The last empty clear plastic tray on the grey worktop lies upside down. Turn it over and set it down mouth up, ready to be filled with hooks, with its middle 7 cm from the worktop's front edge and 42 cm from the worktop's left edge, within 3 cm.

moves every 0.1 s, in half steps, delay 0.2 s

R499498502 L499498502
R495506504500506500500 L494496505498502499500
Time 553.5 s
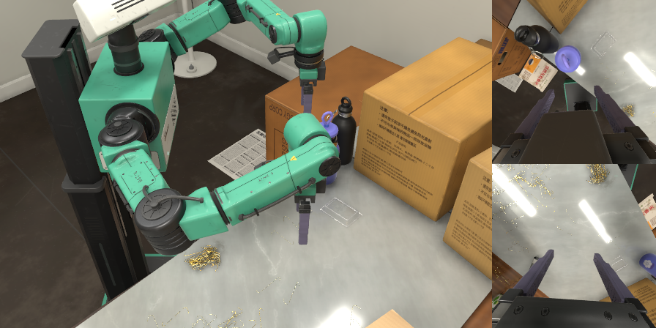C541 R522700432500600500503500600080e460659401 L532690516500600500497500400080e489641578

R489520505500512500500 L486494509497504498500
R492536519500522500500 L478492514495504496500
R503548537500530500500 L471490516494506495500
R520554554502532501500 L470488518491508496500
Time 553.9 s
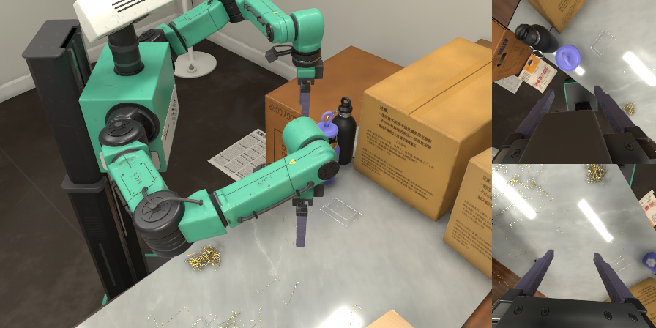C541 R521706435500600500515500599080e459661400 L528689518502600498495498400080e488641581

R534554566502532501500 L474490518491508496500
R542552575500530500500 L478492514492508497500
R547546576500528500500 L480492510494506495500
R549542575500526500500 L480492510494506495500
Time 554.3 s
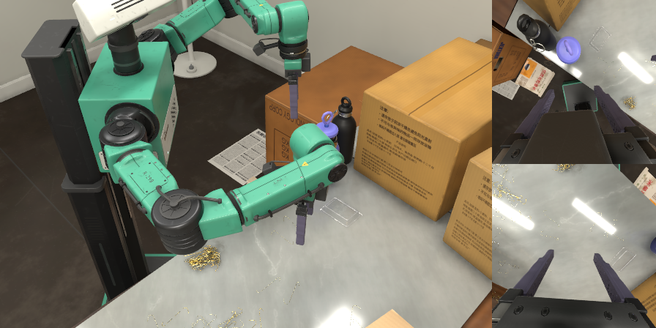C541 R528717447498600500535500594080e469664406 L524688521505600492489492401080e484642589

R550538578501524498500 L480492510494506498500
R551534579501524498500 L483494510494506498500
R551532579501524498500 L485494507495506496500
R553530580501526498500 L485494507494506495500
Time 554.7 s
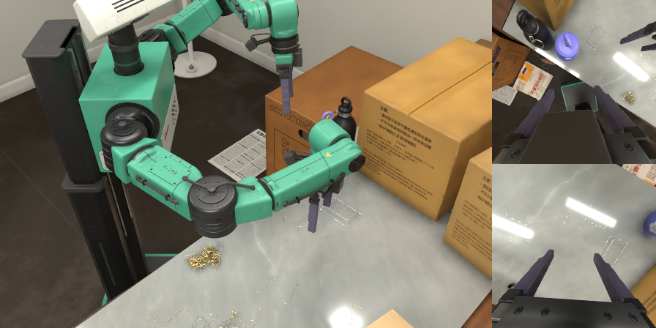C541 R539725463497600501552501585080e482667420 L520686523507599487485488402080e480643594

R553528580501528498500 L485492507492506497500
R544522572501526498500 L485494507494506498500
R533516556501522498500 L488496506495506496500
R520508534501514498500 L492496501497504498500
